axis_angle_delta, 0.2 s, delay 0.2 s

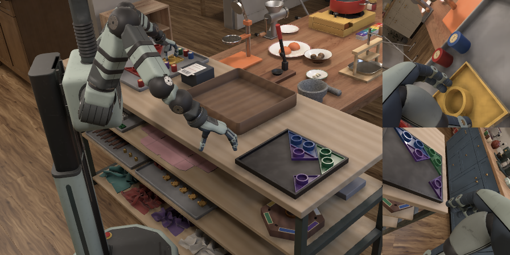R 433 -356 204, 0 0 -100, 100 0 0, 81, tips 13 -10 103, 18 89 104, 3 90 105, -11 90 102. L 341 759 29, -1 0 -100, -74 -67 1, 49, tips 13 -8 104, 20 -70 105, 5 -70 105, -8 -34 55. Base. Camera 309 -1563 1039, 4 85 -53, 99 -10 -9

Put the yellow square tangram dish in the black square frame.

right position: 0.0 -0.1 0.0; rotation: 0.98 0.11 -0.14 0.1
left position: 0.0 0.0 0.1; rotation: -0.16 -0.98 -0.10 0.2; gripper: 4.4; thumb: 0.0 -0.4 0.0; index: 0.0 0.3 0.0; middle: 0.0 0.4 0.0; ring: 0.0 0.0 0.0
base: 0.0 0.0 0.0
